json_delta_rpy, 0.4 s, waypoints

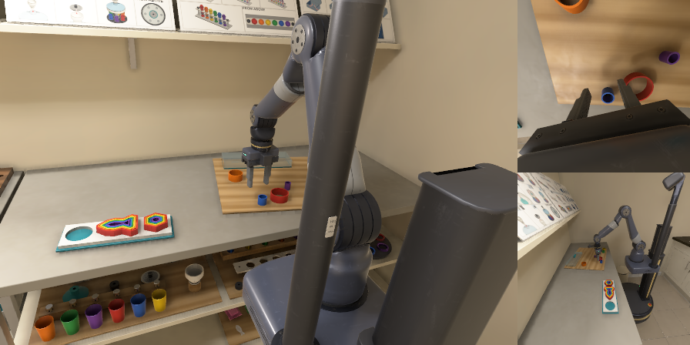R 495 -3 70, 0 1 -100, 13 -99 -1, 52. Base. Camera -360 388 558, 82 -37 -44, -38 -92 7

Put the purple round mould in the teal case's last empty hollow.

{"arm": {"position": {"x": 27.2, "y": -122.6, "z": -6.3}, "rotation": {"roll": -0.5, "pitch": -0.2, "yaw": -17.2}, "grip": 0.43}, "base": {"forward": 0.0, "left": -0.2, "turn_left": 0.0}}
